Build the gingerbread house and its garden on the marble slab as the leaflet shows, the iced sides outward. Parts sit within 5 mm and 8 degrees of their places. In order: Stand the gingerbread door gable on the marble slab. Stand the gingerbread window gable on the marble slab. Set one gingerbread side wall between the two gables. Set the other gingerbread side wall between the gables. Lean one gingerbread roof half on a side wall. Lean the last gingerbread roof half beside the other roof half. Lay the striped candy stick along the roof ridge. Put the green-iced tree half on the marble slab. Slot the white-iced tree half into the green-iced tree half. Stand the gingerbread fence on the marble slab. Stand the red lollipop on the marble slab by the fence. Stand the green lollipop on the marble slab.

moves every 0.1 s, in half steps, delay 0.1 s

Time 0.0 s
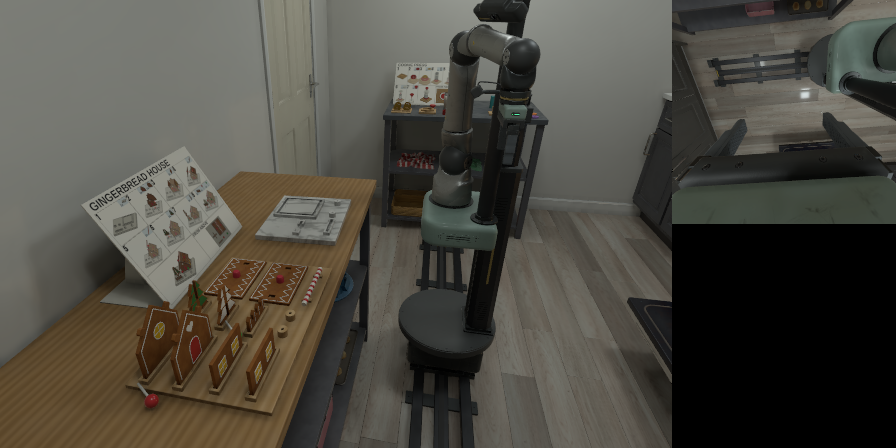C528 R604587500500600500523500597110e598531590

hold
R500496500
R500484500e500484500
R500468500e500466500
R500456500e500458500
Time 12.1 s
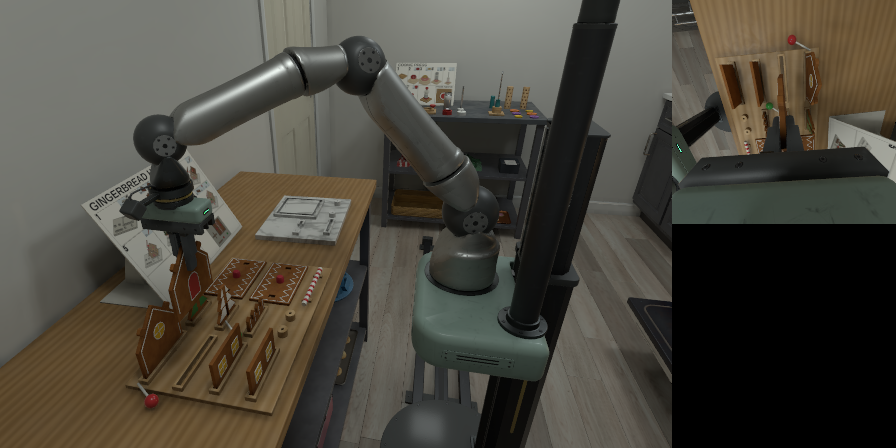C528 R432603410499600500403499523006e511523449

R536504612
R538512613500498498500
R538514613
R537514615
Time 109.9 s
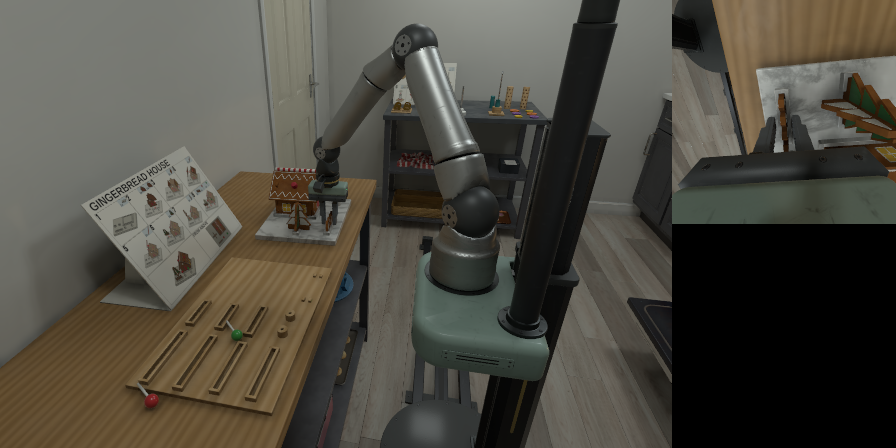C528 R491647529500600500402500519023e543522497

R490456481502498500510
R480458456506494500500
R468462430509492498500
R457468409511490497500
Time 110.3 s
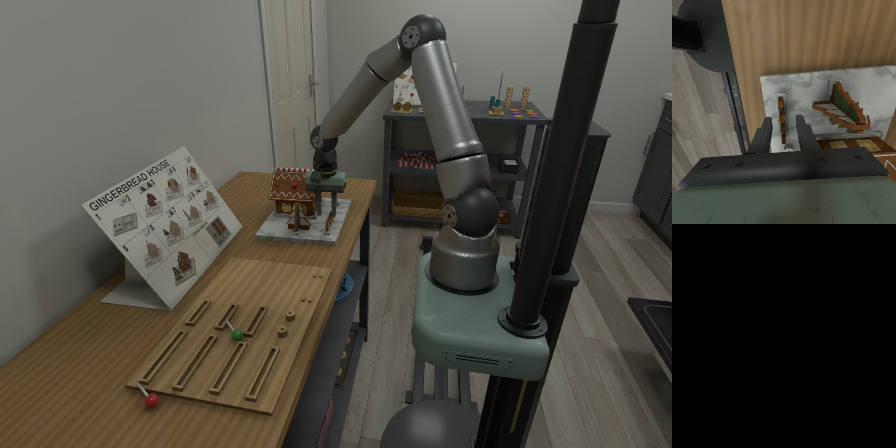C528 R488638524500600503401500517033e545517489

R453476400513490497500
R452486395513490499500
R453494393513488499500e475494459
R450502395513488499500
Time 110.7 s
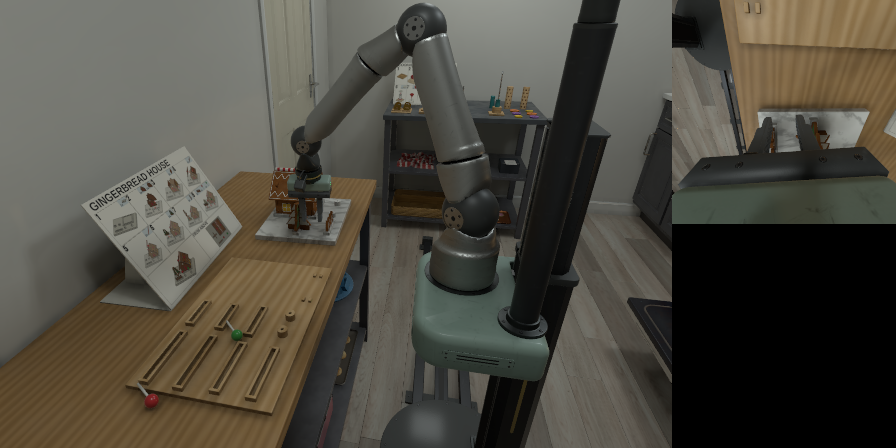C528 R477632500501599513400500508033e540512473

R450510395513490499500
R450512395513490499500
R451510393512488501500
R451510393512488501500
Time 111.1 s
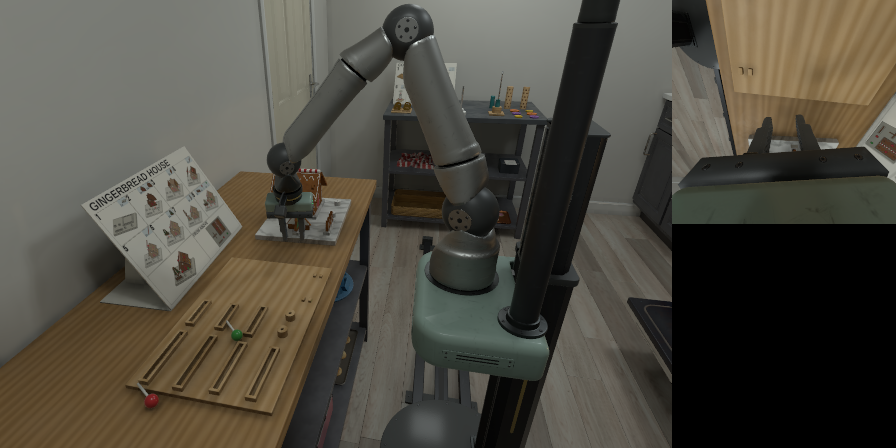C528 R466634476500597523400500500033e529514465

R448510394514488501500
R448512394514488501500
R450512395512490501500
R450510395512490501500
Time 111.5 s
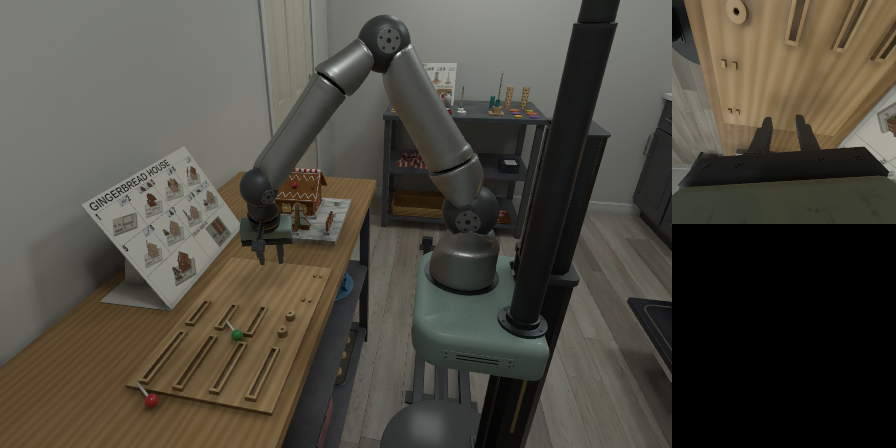C528 R455637452497594533400500490033e516520456

R448510394514488501500
R449510392514488503500
R451512393512488503500
R450512395512488503500
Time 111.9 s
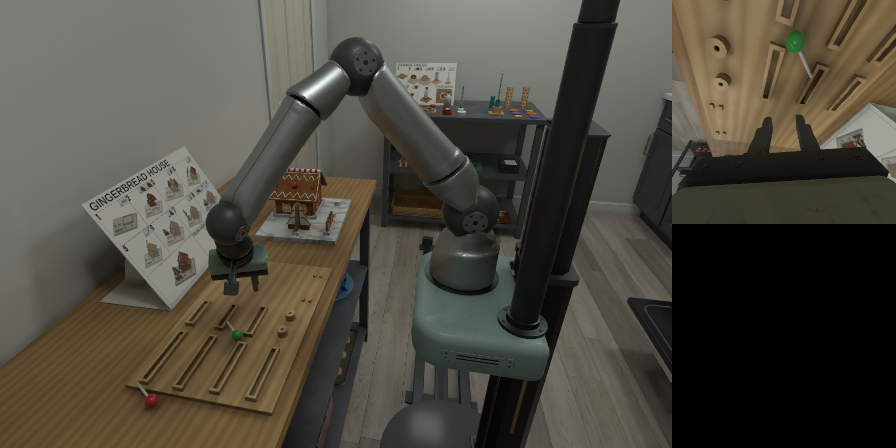C528 R444639428492590542402500482033e503530442

R448510394514488503500e451560432
R449510392514488503500
R449512392513488505500
R448514394513488505500
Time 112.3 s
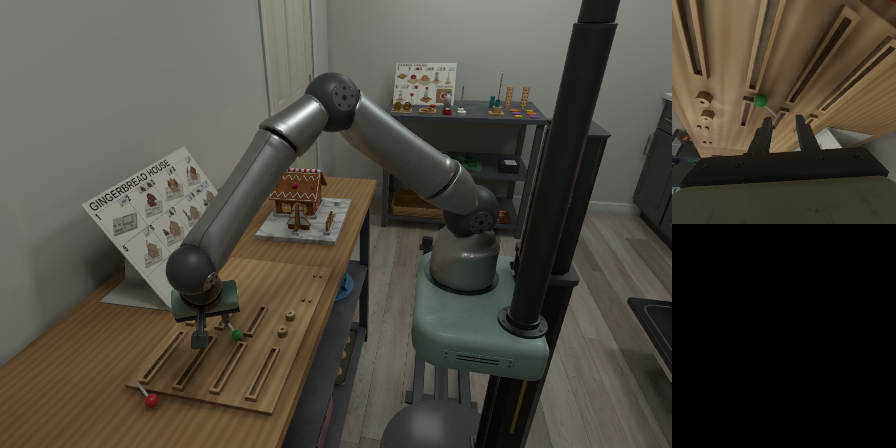C528 R434641407488586549403501475033e495540430

R448514394511488505500
R450518397511490505500
R453520401511490505500
R460518420509490504500
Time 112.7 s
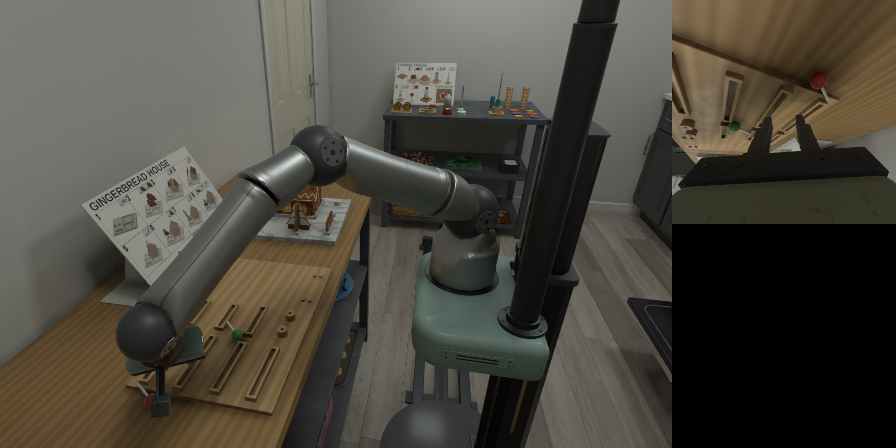C528 R421645381480580557406501466033e490564405

R471514445507492504500
R482514475
R488516497501498502500
R492510506
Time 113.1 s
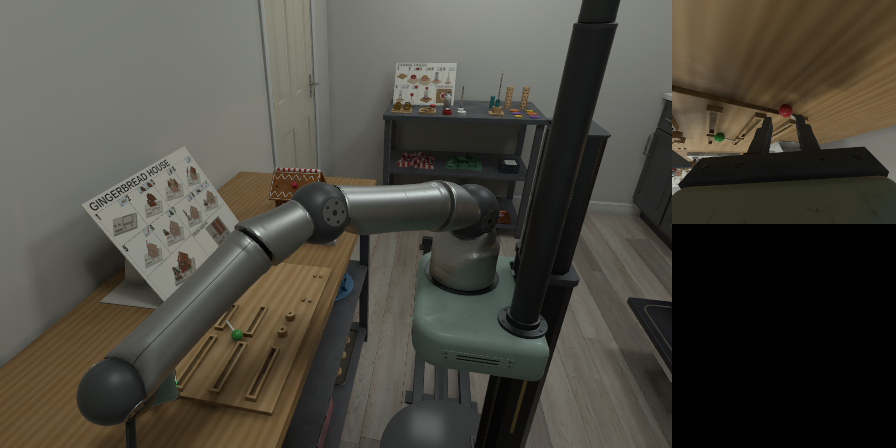C528 R416648371476577559407501462033e490575397

hold
hold
hold
hold
R496510509
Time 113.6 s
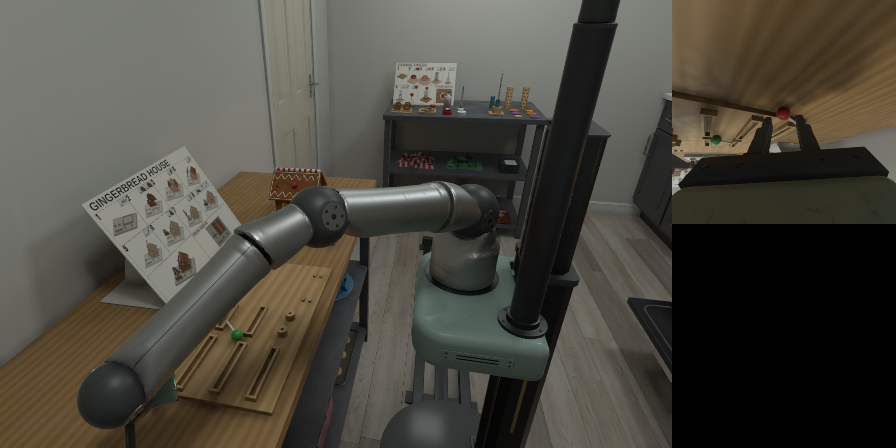C528 R415649371475577559408500462033e490576398

R494518517
R493522521
R494520517
R496512507
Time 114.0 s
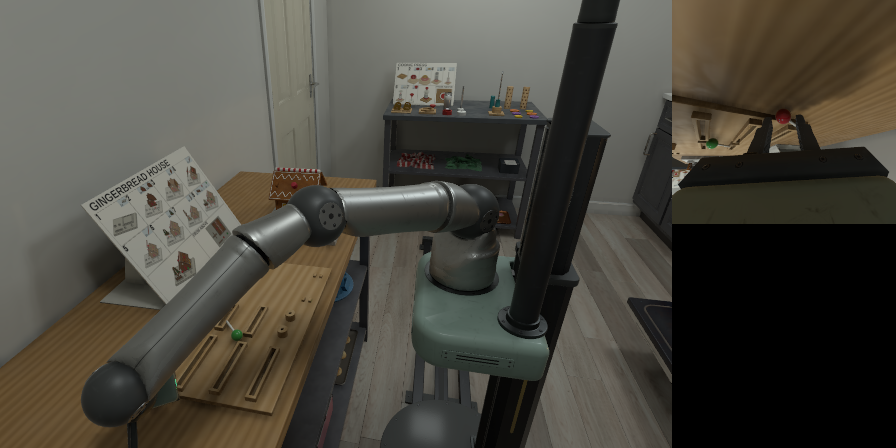C528 R414653375475577559408500462033e489577399

R500504502
hold
R500500500500500500467
hold
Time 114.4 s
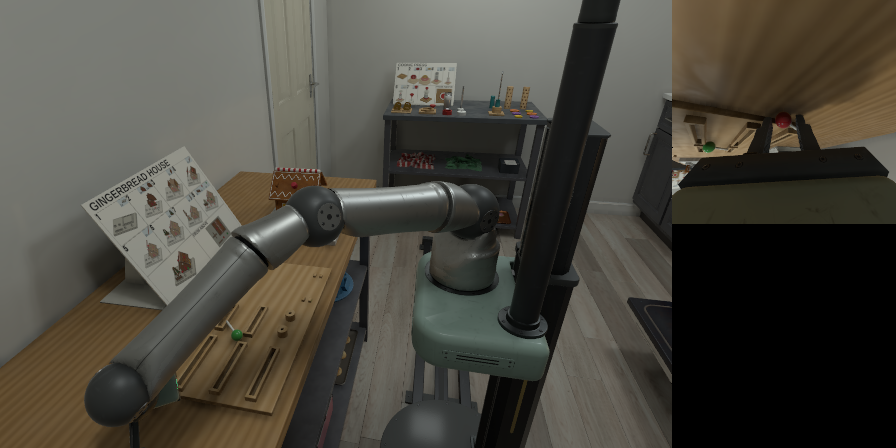C528 R413654375475577559408500462033e489577400

hold
hold
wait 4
R500486500
R502470500
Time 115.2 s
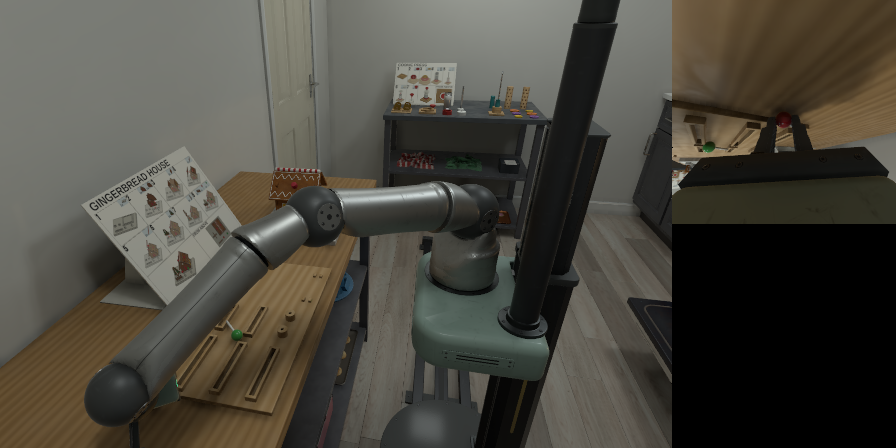C528 R413654375475577559408500462021e489576400

R505460505498502500500
R508458517497506497500
R520462542493514494500e495450546
R534468568488522491500e490434572
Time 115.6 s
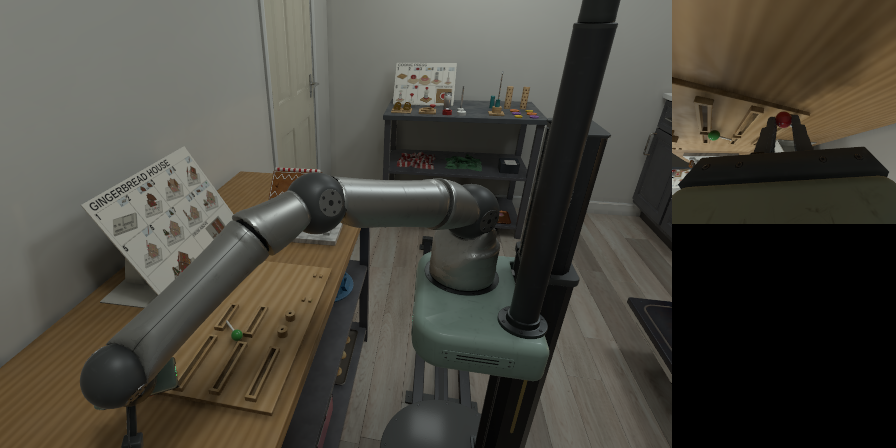C528 R414646377477578559407500464021e489570402

R547474590483530487500
R557480603479536484500
R559482608479538484500
R559482608479538486500
